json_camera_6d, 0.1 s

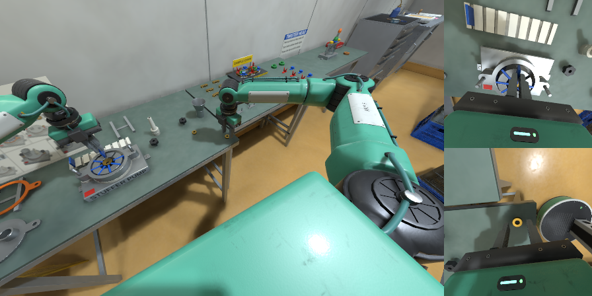R 26 -72 699, 0 64 77, 67 57 -47, 38. L -445 1 530, 3 62 78, 80 -48 36, 5. Base. Camera 522, 0 -64 -77
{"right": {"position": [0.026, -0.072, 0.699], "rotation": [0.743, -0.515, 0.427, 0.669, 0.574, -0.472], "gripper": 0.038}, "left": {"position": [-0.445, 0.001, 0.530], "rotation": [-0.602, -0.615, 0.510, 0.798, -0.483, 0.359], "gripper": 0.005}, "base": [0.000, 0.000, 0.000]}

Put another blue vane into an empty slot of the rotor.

{"right": {"position": [0.026, -0.072, 0.699], "rotation": [0.743, -0.514, 0.428, 0.669, 0.574, -0.472], "gripper": 0.038}, "left": {"position": [-0.444, 0.004, 0.534], "rotation": [-0.602, -0.615, 0.510, 0.798, -0.485, 0.357], "gripper": 0.000}, "base": [0.000, 0.000, 0.000]}
